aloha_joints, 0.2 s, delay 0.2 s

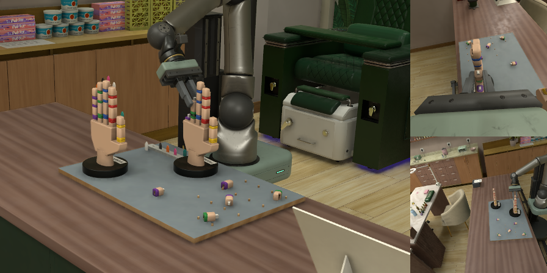R joints 49 -13 -36 125 44 63 -98, 194 -335 206, 73 -10 -67, -13 -99 0, 18. Torso joints 318. Base. Camera 1485 -1541 670, -68 66 -30, 69 72 3
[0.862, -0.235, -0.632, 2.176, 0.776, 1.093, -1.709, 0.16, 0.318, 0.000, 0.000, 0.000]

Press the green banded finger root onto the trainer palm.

[0.855, -0.213, -0.637, 2.199, 0.784, 1.068, -1.734, 0.00, 0.318, 0.000, 0.000, 0.000]
